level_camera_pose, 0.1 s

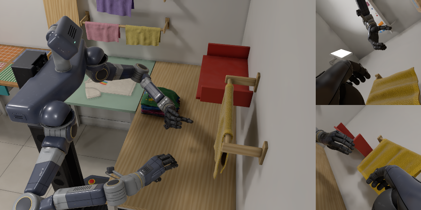R 22 909 697, 54 75 38, 52 -65 55, 66, tips 15 6 124, 21 87 125, 4 87 125, -13 87 122, -28 90 109. L 114 886 927, 74 -22 -63, 67 34 66, 66, tips 15 -6 125, 21 -87 125, 4 -88 125, -12 -88 121, -27 -87 110. Base. Camera 1982, 0 64 77, 100 0 0
R505727424554575538552435555066t500500500i500500500m500500500r500500500l500500500 L529721482574478437567534566066t500500500i500500500m500500500r500500500l500500500 B500500500

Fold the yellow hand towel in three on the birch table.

R507727424559572536545433559066 L530722482574478437567534566066i501500500l499496499
